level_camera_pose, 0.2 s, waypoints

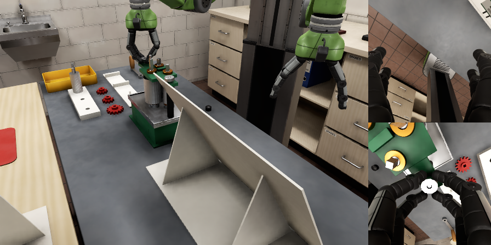R -129 283 868, 0 100 0, -100 0 0, 6, tips 19 -11 147, 18 11 147, -18 11 146, -18 -12 146. L 288 285 588, 0 100 0, -93 0 38, 126, tips 18 74 147, 18 -74 147, -18 -74 147, -18 74 147. Base. Camera 1345, 0 52 85, 100 1 0
R468571467500600500400500500006t500500500i500500500m500500500r500500500 L572571397500600500407500538126t500500500i500500500m500500500r500500500 B500500500

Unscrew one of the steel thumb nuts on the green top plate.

R468571467500600500400500500001t500501500i500495500m500495500r500504500
